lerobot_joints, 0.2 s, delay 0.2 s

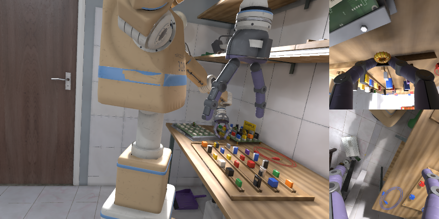R joints 150 59 -121 144 -81 34 129, 241 -342 1139, 0 0 -100, 77 64 0, 126, tips 0 -74 146, 0 74 147. L joints 47 28 49 22 60 -98 80, 354 489 842, 11 -56 -82, 98 17 1, 19, tips 0 16 146, 0 -20 146. Torso joints 591. Base. Camera 158 -745 1204, -14 97 -19, 98 16 11
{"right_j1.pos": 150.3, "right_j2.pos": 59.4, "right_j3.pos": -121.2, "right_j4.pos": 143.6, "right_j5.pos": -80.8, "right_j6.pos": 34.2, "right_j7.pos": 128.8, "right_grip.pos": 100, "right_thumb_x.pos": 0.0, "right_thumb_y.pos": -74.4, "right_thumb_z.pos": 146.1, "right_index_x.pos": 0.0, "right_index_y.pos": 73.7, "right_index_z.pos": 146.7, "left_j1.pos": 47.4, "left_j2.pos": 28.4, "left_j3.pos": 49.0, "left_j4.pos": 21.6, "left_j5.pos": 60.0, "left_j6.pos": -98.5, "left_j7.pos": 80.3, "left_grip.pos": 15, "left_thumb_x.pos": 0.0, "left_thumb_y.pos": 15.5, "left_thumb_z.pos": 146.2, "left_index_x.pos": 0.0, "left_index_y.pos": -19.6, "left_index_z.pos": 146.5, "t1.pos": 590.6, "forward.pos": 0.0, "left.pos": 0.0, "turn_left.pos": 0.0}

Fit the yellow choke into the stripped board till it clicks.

{"right_j1.pos": 150.3, "right_j2.pos": 59.4, "right_j3.pos": -121.2, "right_j4.pos": 143.7, "right_j5.pos": -80.7, "right_j6.pos": 34.1, "right_j7.pos": 128.8, "right_grip.pos": 100, "right_thumb_x.pos": 0.0, "right_thumb_y.pos": -74.4, "right_thumb_z.pos": 146.1, "right_index_x.pos": 0.0, "right_index_y.pos": 73.6, "right_index_z.pos": 146.8, "left_j1.pos": 50.3, "left_j2.pos": 30.1, "left_j3.pos": 45.4, "left_j4.pos": 18.1, "left_j5.pos": 67.4, "left_j6.pos": -100.1, "left_j7.pos": 74.2, "left_grip.pos": 3, "left_thumb_x.pos": 0.0, "left_thumb_y.pos": 8.5, "left_thumb_z.pos": 143.2, "left_index_x.pos": 0.0, "left_index_y.pos": -9.7, "left_index_z.pos": 143.6, "t1.pos": 591.2, "forward.pos": 0.0, "left.pos": 0.1, "turn_left.pos": 0.0}
